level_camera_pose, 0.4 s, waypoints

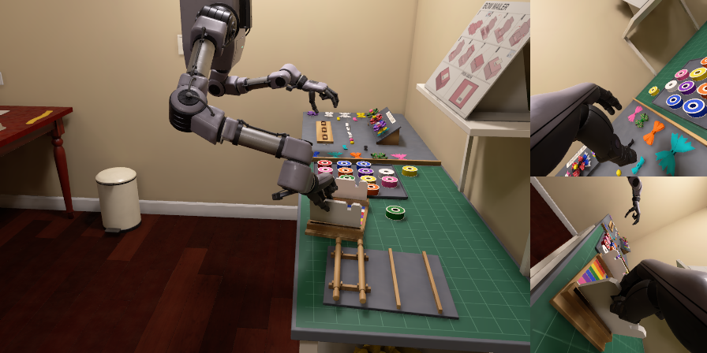R 180 570 1181, 50 85 15, 20 -29 94, 2, tips 16 39 124, 21 57 125, 5 56 125, -12 43 56, -28 40 51. L 263 454 1915, 42 91 -3, -85 41 33, 73, tips 15 -3 125, 24 -90 126, 5 -91 125, -11 -40 66, -27 -38 59. Base. Camera 670, 0 38 93, 100 0 0
R545643545550585515520471594002t500500500i500500500m500500500r500500500l500500500 L566613729542591497415541533073t500500500i500500500m500500500r500500500l500500500 B500500500

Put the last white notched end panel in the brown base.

R545644545551584516518472594000t505538479i498479490m500478487 Lr500500499
